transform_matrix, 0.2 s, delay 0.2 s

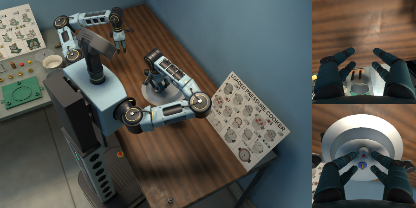R 341 -78 226, 18 2 -98, -10 100 0, 30, tips 18 -23 131, 19 23 131, -19 23 131, -19 -23 131. L 363 297 222, 0 0 -100, -41 -91 0, 39, tips 18 28 131, 19 -28 131, -19 -27 131, -19 27 131. Base. Camera -290 -797 1282, 40 47 -78, 76 -65 0
right matrix: -0.980 -0.098 0.175 0.341 -0.096 0.995 0.019 -0.078 -0.176 0.002 -0.984 0.226; gripper: 0.030; thumb: 0.018 -0.023 0.131; index: 0.019 0.023 0.131; middle: -0.019 0.023 0.131; ring: -0.019 -0.023 0.131
left matrix: 0.913 -0.407 -0.001 0.363 -0.407 -0.913 0.003 0.297 -0.002 -0.002 -1.000 0.222; gripper: 0.039; thumb: 0.018 0.028 0.131; index: 0.019 -0.028 0.131; middle: -0.019 -0.027 0.131; ring: -0.019 0.027 0.131
base: 0.000 0.000 0.000

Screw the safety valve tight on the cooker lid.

right matrix: -0.525 -0.846 0.097 0.334 -0.833 0.534 0.147 -0.065 -0.176 -0.003 -0.984 0.223; ring: -0.019 -0.024 0.131
left matrix: 0.913 -0.407 -0.002 0.363 -0.407 -0.913 0.004 0.297 -0.003 -0.003 -1.000 0.222; gripper: 0.040
base: 0.000 0.000 0.001
